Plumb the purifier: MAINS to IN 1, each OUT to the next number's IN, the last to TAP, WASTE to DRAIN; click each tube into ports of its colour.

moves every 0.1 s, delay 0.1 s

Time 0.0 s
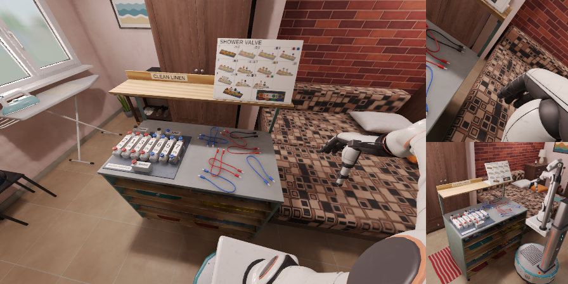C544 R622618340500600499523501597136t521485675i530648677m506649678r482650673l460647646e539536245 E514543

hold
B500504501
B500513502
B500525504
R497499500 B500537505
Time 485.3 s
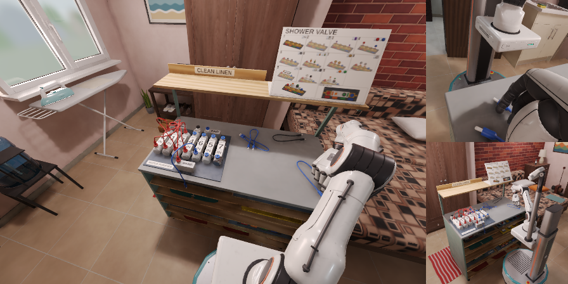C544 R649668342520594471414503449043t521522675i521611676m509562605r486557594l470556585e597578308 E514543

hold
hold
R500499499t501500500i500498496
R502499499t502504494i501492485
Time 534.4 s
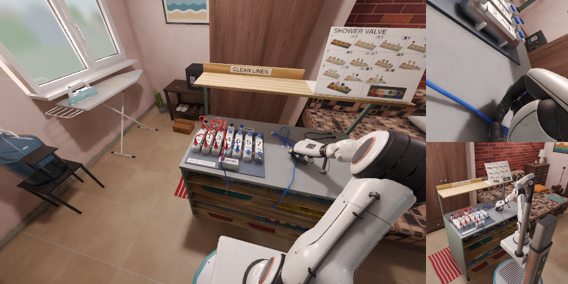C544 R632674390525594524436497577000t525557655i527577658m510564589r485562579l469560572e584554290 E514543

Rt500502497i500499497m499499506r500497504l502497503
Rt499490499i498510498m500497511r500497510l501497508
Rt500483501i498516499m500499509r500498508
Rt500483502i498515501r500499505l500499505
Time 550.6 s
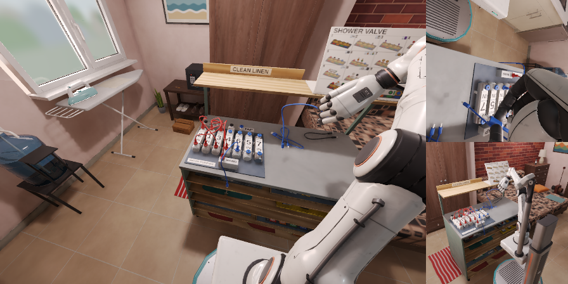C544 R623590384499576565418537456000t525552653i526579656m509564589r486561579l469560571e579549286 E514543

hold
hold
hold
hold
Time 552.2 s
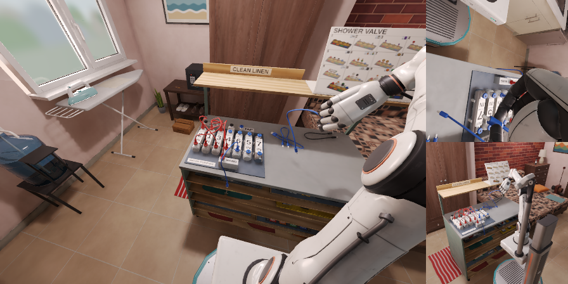C544 R618592373497576565418536454000t525552653i526579656m509564589r486561579l469560571e572543277 E514543

R476509448499495504500
R475509448498495505500
R475510449497494505500
R476512450497493506500
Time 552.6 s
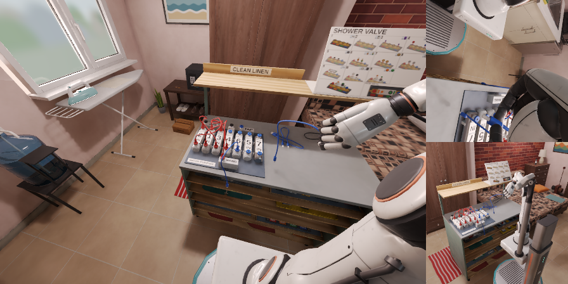C544 R606597350488575565420531449000t525552653i526579656m509564589r486561579l469560571e558537260 E514543

R475514450497493506500
R475516452497493506500
R473520454497492506500
R472524457497492507500
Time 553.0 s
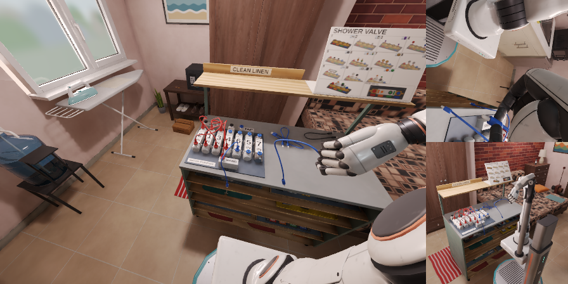C544 R595603328476574562423525441000t525552653i526579656m509564589r486561579l469560571e547536251 E514543

R472530463497492507500
R472537470497492507500
R472544480497492507500
R473548489497492507500
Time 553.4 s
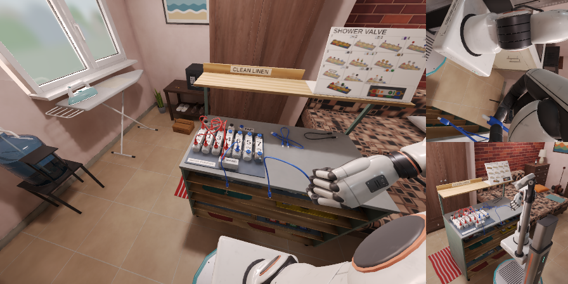C544 R583615314465573559427518434000t525552653i526579656m509564589r486561579l469560571e542536248 E514543

R475549499498492507500
R477548508498492506500
R481540524498492506500
R487529540499493506500
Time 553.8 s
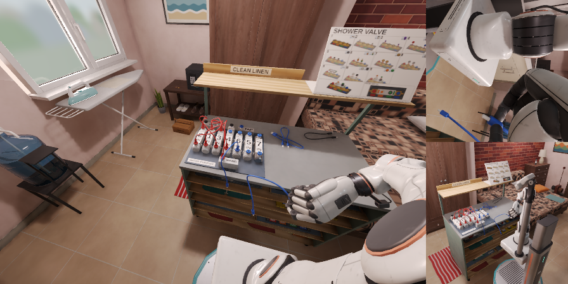C544 R571636313451569552434509425000t525552653i526579656m509564589r486561579l469560571e549536252 E514543

R496515552500493505500
R503504557500493505500
R506498559500494505500
R507498560500495506500
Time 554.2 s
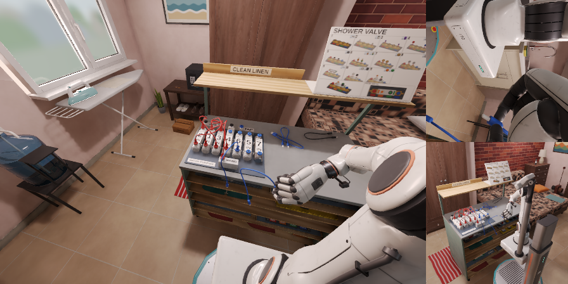C544 R568644335437565543444501417000t525552653i526579656m509564589r486561579l469560571e568542276 E514543

R507498560501495505500
R507499560502495505500
R503499559502495505500t505523489i506476484
R496500558501496505500
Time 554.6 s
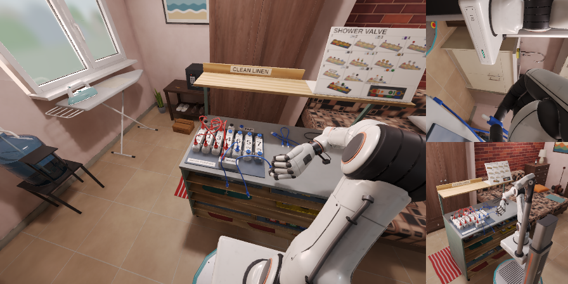C544 R570644357430561536452496412000t525552653i526579656m509564589r486561579l469560571e576551291 E514543

R480500550501497504500
R467500541502497504500
R467499537502498503500
R474500536502499503500
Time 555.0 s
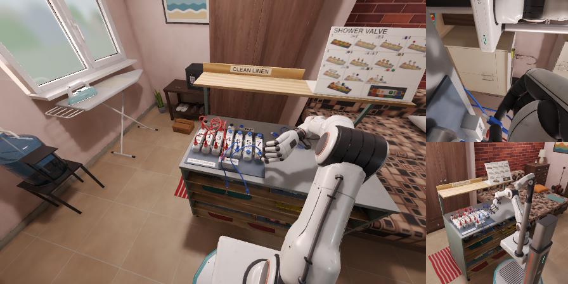C544 R559645381422556529460492409000t526552654i526579656m509564589r486561579l469560571e577566311 E514543

R480500529502499502500
R482499521501500502500
R484498513
R487497506
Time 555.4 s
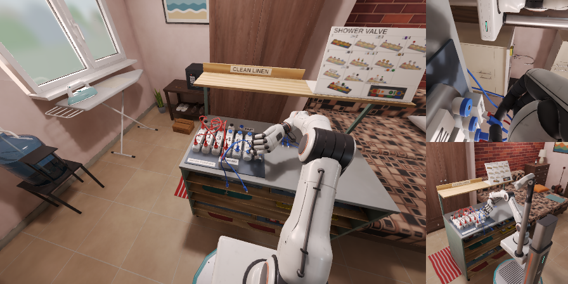C544 R551645391420554527463492408000t526552654i526579656m509564589r486561579l469560571e575571317 E514543

R492497502
Rt503519491i505480487m500500499
R501499499501500500500t502515494i503483490m500501497r499502498l500501499
Rt502511496i503487492
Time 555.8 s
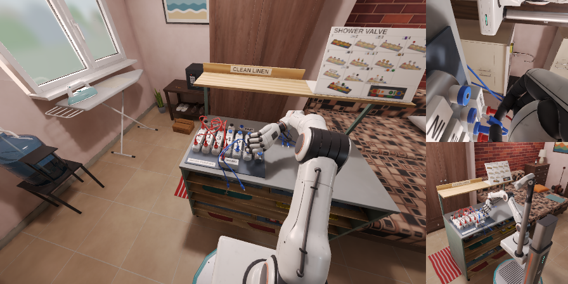C544 R547645393420553529462492408000t526552654i526579656m509564588r486561579l469560571e573571317 E514543

Rt502509497i500488493m500500499r500501499
Rt504510496i494488492m500499501l501499501
Ri499489493m500499502r500499501
R501498499
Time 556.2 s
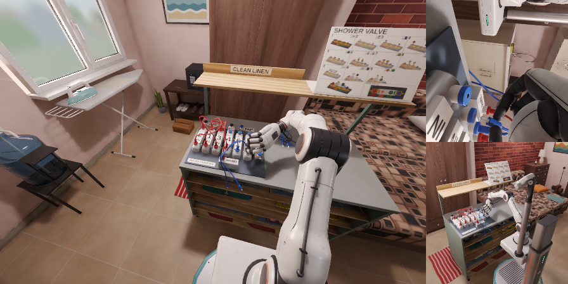C544 R547645393420553529462493408000t525550655i527579656m509565587r486562578l468561571e573571317 E514543

Ri502490494
hold
hold
R499502499507500498500
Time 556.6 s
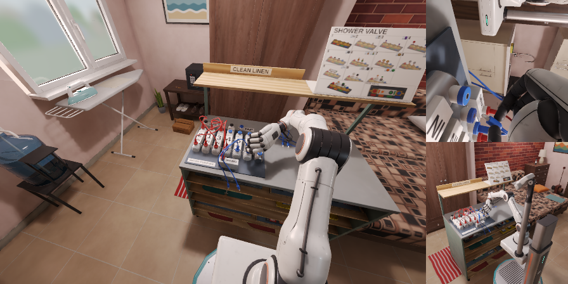C544 R548645393420553529462493408000t526550655i526579655m509564588r486561579l468560571e573571317 E514543

R499505499512500495500
R499505498509500496500t502513493i502489494m500500501l501500501
R500505499t502516492i503487493
R501505499t502519490i503485491
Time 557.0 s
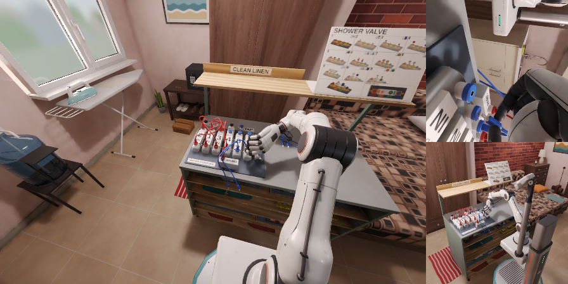C544 R547647393422553535462505408000t526550655i526579655m509564588r486561579l468560572e572567314 E514543

R501503499t502515493i502488493m500500499l500500499
R501502499t502512495i501490495
R501501499
R502501499t502513494l501500501
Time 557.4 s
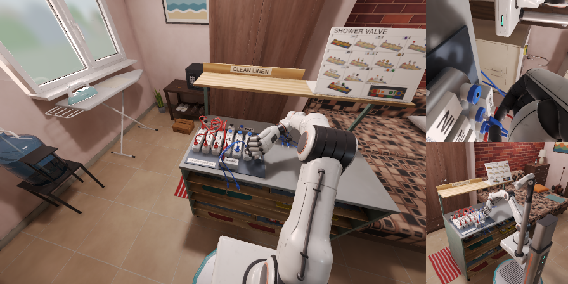C544 R547649393423553535462505408000t526550655i526579655m509564588r486561579l468560571e572567314 E514543

R503501498t503516492i503486493m500500501
R504502498t503518491i503484491
Rt504521489i504482489
R503502499t504523487i505480487
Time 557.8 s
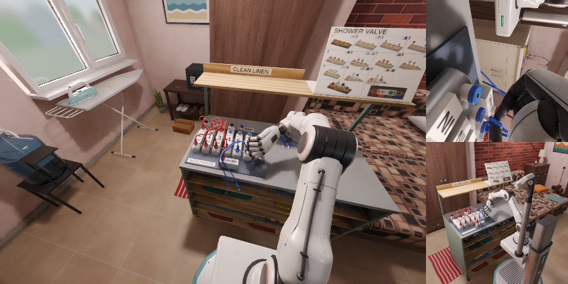C544 R548649393423553535462505408000t525551655i526579656m509564589r486561579l468560572e573567314 E514543

Rt504525486i505477486
hold
hold
R505502497t505522487i505478486
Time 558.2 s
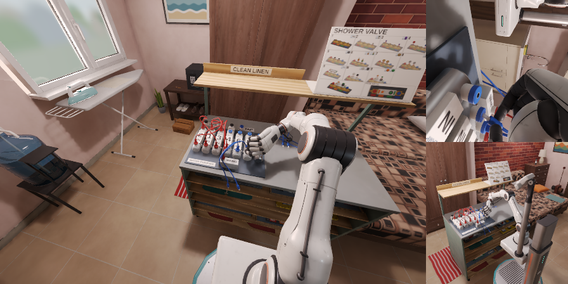C544 R548649394423553535462505408000t525552654i526579656m509564589r486561579l468560572e573568315 E514543

R506503496t504521488i504479487
R507503496
R507503496t504520490i504480488
R507504497t505519490
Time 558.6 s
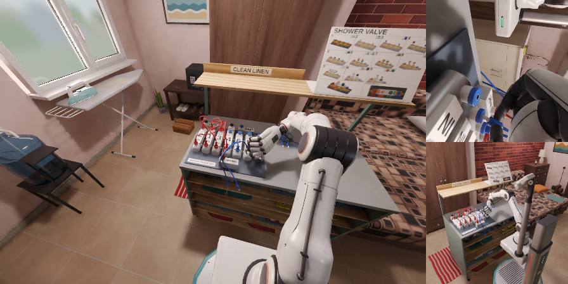C544 R549648393423553535462505408000t524553654i527580656m509564589r486561579l468560572e573567314 E514543

R507504497t505518490
R507504497i504481488
R506505497
R506505497
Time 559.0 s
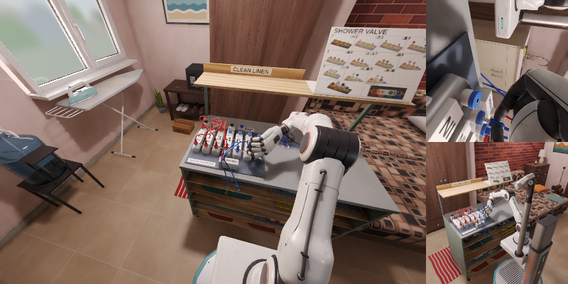C544 R551648392423553535462505408000t523553654i526580656m509564589r486561579l468560572e574567314 E514543

R506505497
hold
hold
hold
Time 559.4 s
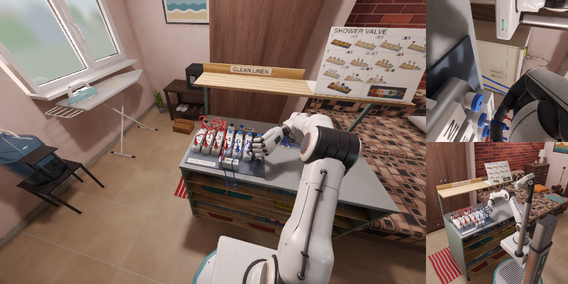C544 R552649392423553535462505408000t524552654i526580657m509564589r486561579l468560572e574568314 E514543

R501502498
hold
R500502498
R500502498
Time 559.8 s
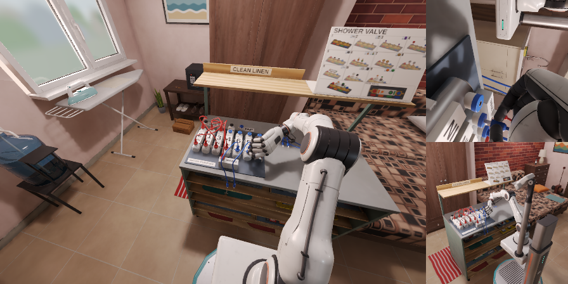C544 R552649392423553535462505408000t524552654i526580656m509564589r486561579l468560572e574568314 E514543

hold
hold
R500501498
hold
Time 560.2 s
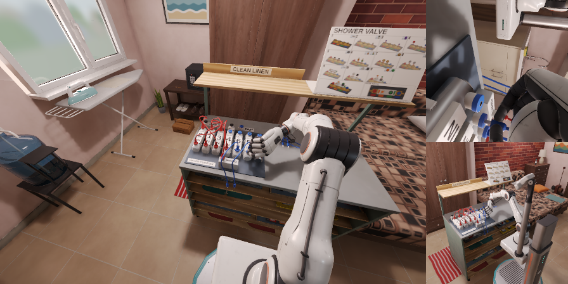C544 R551649392423553535462505408000t524552654i526580656m509564589r486561579l468560572e574568314 E514543

R499502499t505518490i504482489
hold
hold
hold
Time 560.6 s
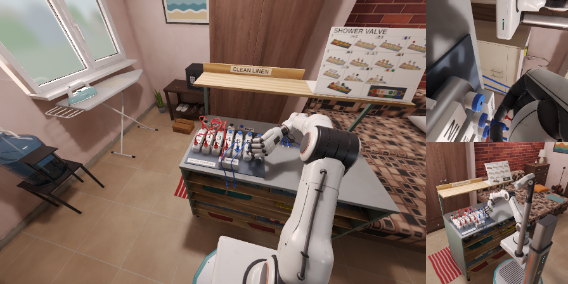C544 R551650392423553535462505408000t525552654i526579656m509564589r486561579l468560572e574568314 E514543

R500502499
R499503499
hold
R499504499
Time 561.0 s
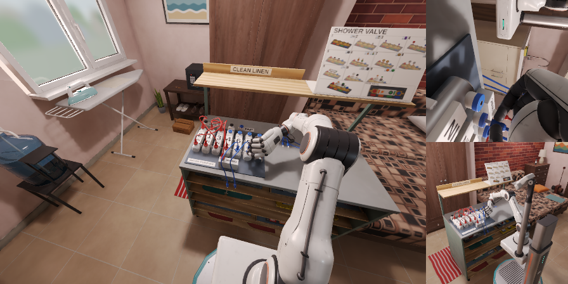C544 R551650392423553535462505408000t525552654i526579656m509564589r486561579l468560572e574568314 E514543

R500504499500500500500
hold
hold
R501503499500500504500
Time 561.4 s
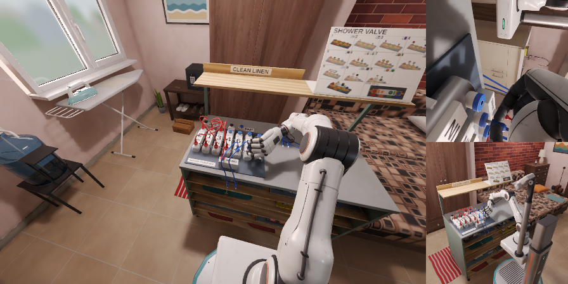C544 R551650392423553535462505408000t525552654i526579656m509564589r486561579l468560572e574568314 E514543

R503504498501500508500
R504504498501500510500
R504504498500500511500
R503505499500500510500
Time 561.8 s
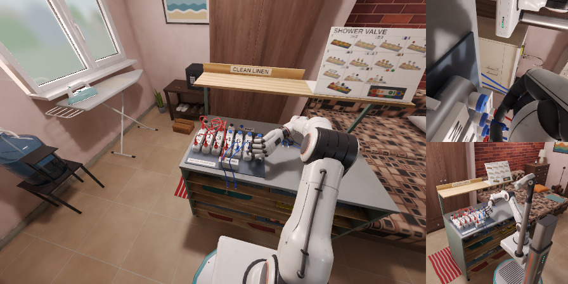C544 R551650392418546536461503408000t525552654i526580656m509564589r486561579l468560572e576570315 E514543

R503505499501501509500
R502502498501501506500
R501502498
hold
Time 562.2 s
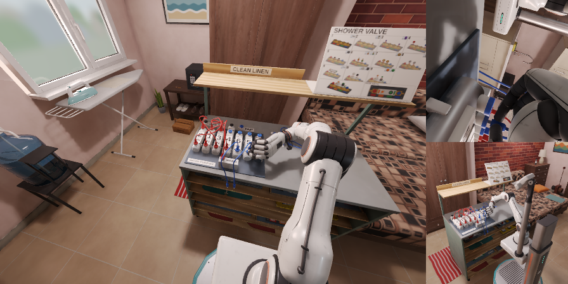C544 R552650392414535537460498408000t525552654i526579656m509564589r486561579l468560572e579575317 E514543

hold
R501502499t505522488i505479486
R501504499t505528484i506474482
R501507499t505528483i506473481
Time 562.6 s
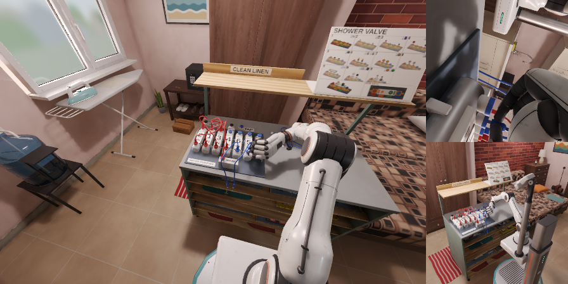C544 R552650392414535537460498408000t525552654i526580656m509564589r486561579l468560572e579575318 E514543

R501510499t506530482i507471480
R501512499
R501514499500499500500t505529482i507470480
R501514499
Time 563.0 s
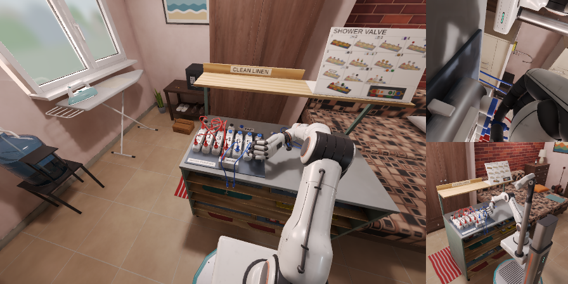C544 R552652392414535537460498408000t523553654i526580657m509564589r486561579l468560572e580577319 E514543

R501511498
R501512498
hold
hold
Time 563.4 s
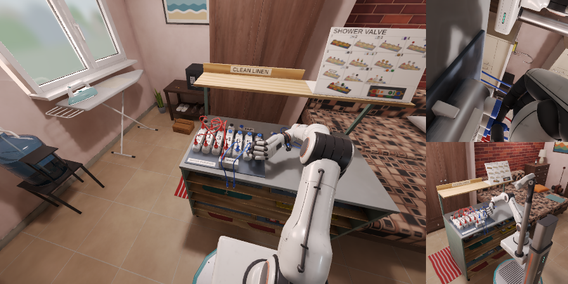C544 R552653393414534537460498408000t523553654i526580657m509564589r486561579l468560572e580577319 E514543

R501507497
R501503497
R500499497
R500496497
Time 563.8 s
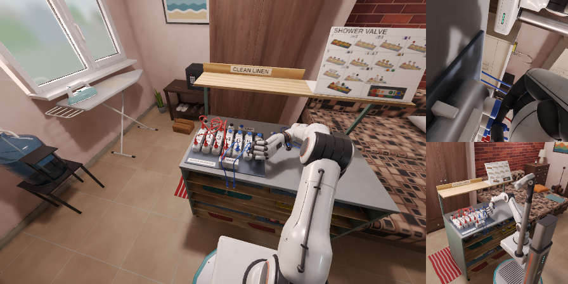C544 R552652392414535536461498408000t523553654i526579657m509564589r486561579l468560572e580576318 E514543

R500495497
hold
hold
R500499498500500500500
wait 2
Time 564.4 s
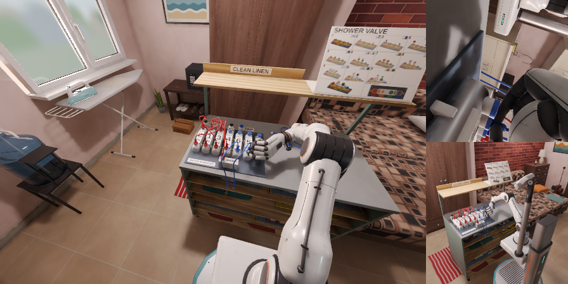C544 R552652392413535536461499408000t524552655i526579657m509564589r486561579l468560572e579576318 E514543

hold
R500499499500500500500
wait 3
Rt504529482i506472480
Rt502515493i503485492
Rt500499500i500499500
Ri500501500
Rt500498500i499502500
Rt500498500i499502500
Rt500497500i499503500r501500500l499500500
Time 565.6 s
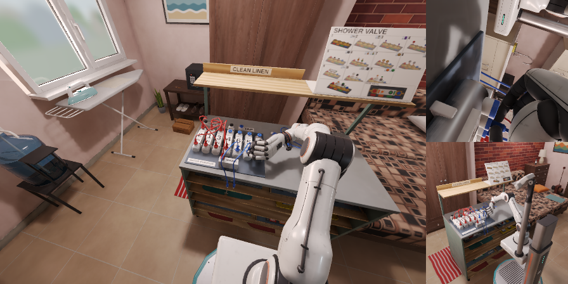C544 R552652392413535536461499408001t524550655i526581658m509564589r486561579l468560572e579576318 E514543

Rt500491500i499510499m500498507r501499502l499499502
Rt500489500i498513498m500499508r501497509l501496505
Rt500493500i499509499m500500508r499498506l502498506
Rm500500508r499498509l502498508
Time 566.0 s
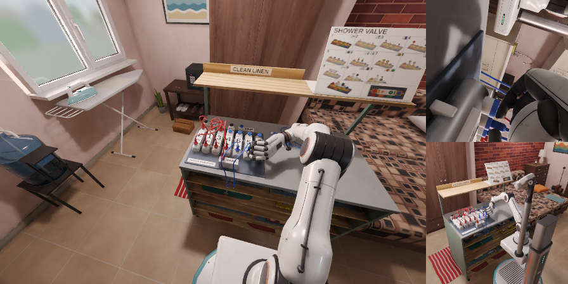C544 R552652392413535536461499408012t524543655i525590657m509563595r487560582l468558574e579576318 E514543

Ri500499500m500499507r499499507l501499506
Ri500499500m500499506r500499506l501499506
R503497497l500500503
R508494495r500500502l501500502
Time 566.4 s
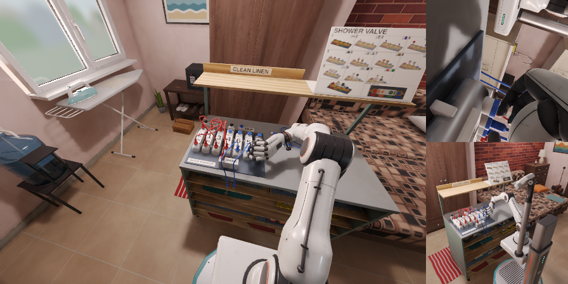C544 R552652392413535536461499408016t524540655i524593656m509562604r486558593l470556584e580576318 E514543

R513492493
R517492492
R519492491
R519492491
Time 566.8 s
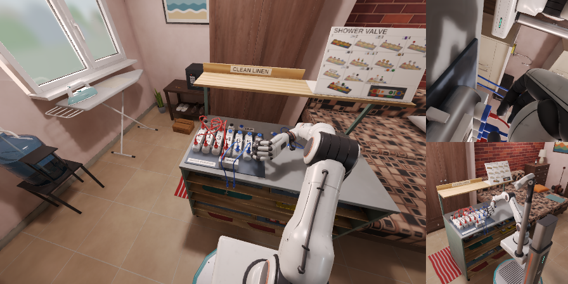C544 R558649389414535536461499408016t524540655i524593656m509562605r486558594l470556585e582575316 E514543

R518491491
R519492490500500500500
R518492490500501500500
R513495492
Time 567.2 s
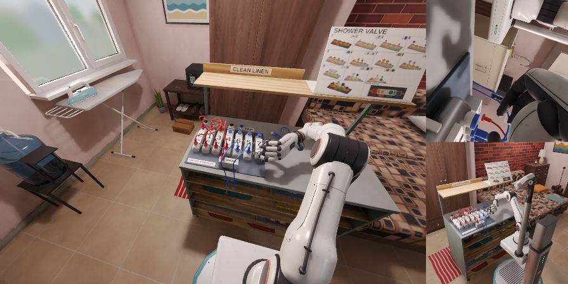C544 R566646386414535537461499408016t524540655i524593656m509562605r486558594l470556585e585574314 E514543

hold
hold
hold
R499499499501500500500
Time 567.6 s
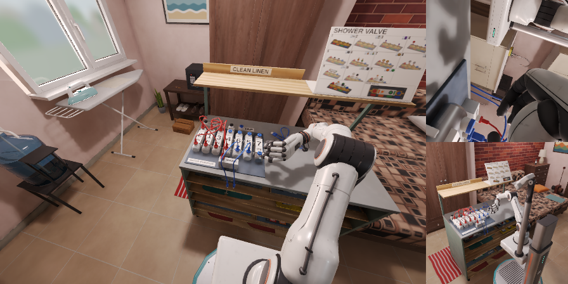C544 R569645384414535537460499408016t524540655i524593656m509562605r486558594l470556585e586574313 E514543

hold
hold
R500499497
R501501488500502500500
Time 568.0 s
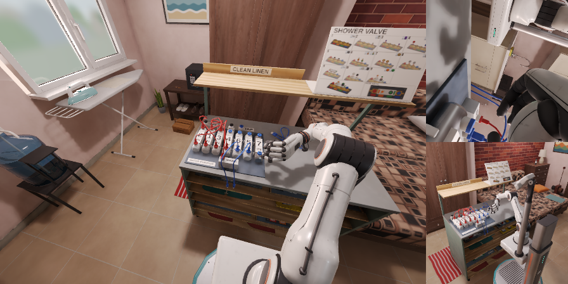C544 R569645384414534537460499408016t524540655i524593656m509562605r486558594l470556585e586573312 E514543

R502503477500506500500
R504505465499511500500
R505507456499515501500
R508509451499519501500
